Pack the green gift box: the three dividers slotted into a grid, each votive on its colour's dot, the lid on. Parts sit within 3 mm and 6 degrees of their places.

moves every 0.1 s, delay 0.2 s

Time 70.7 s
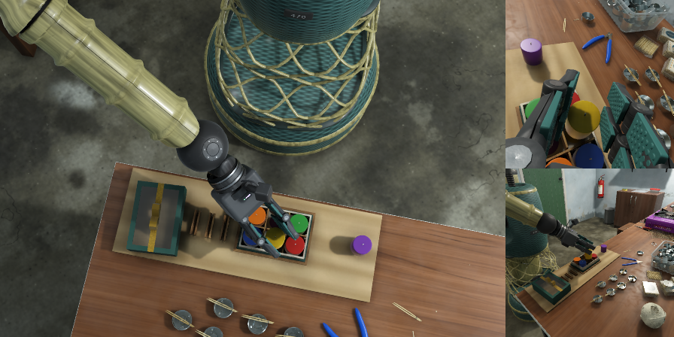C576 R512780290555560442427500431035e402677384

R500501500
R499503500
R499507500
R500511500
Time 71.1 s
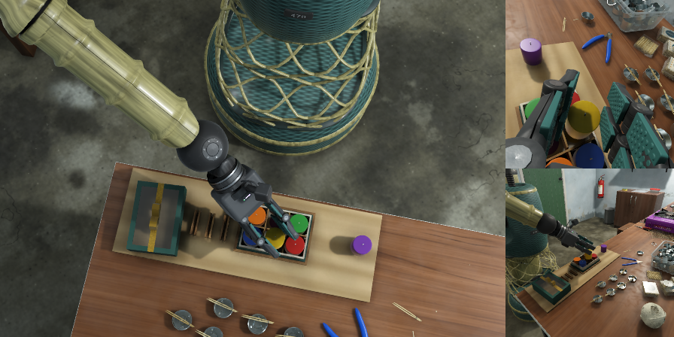C576 R512781290555560442427500431035e402677384

R500514500e498510491
R500516500e497511490
R501515501e494514490
R500514501e494515491
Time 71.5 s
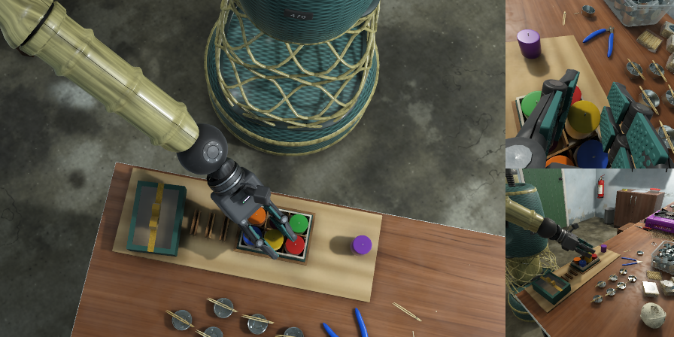C576 R512786290555560442427500431035e400681381

R500511500e495511494
R500507500e497508496
R500503500e499503498
Re500501499
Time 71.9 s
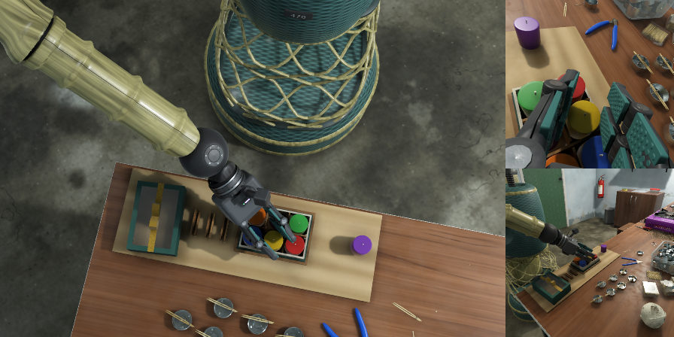C576 R512791290555560442427500431035e398687377

hold
hold
R500501500500500501510
R500501500500500501508
hold
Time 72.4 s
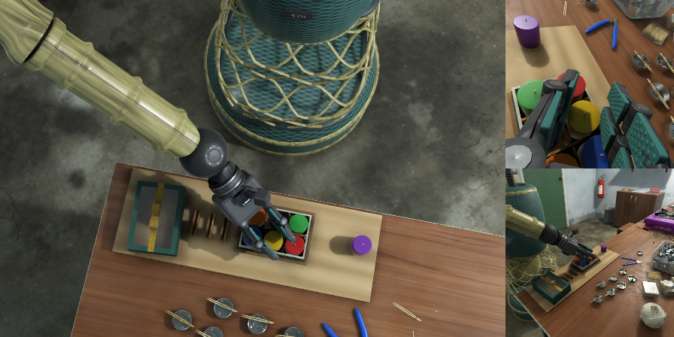C576 R512792290555560442427500431035e397688377

hold
R500498500
R501495500
R502490500
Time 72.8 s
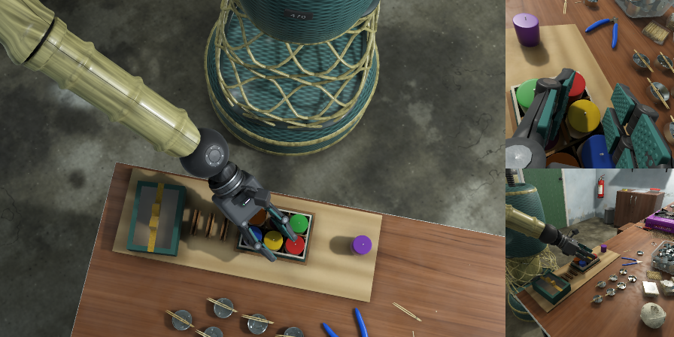C576 R512792290554560442427499431043e398687377

R504486500501501500500
R513486500501502500503
R526489499501503501500
R538493498501504502506
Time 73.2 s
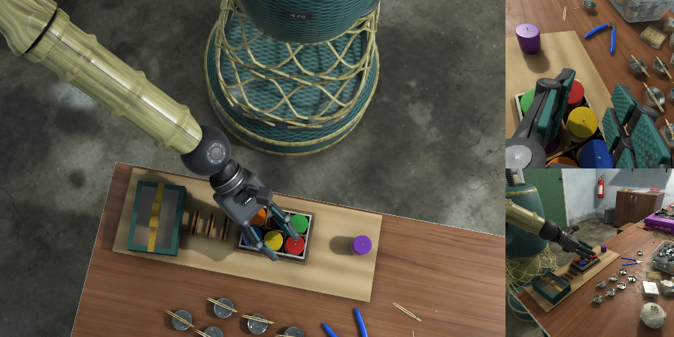C576 R512788290554561442427500432043e400683379

R547497499502505502500
R551501500502506502504
R551502499502506502500
R548502498502505501504
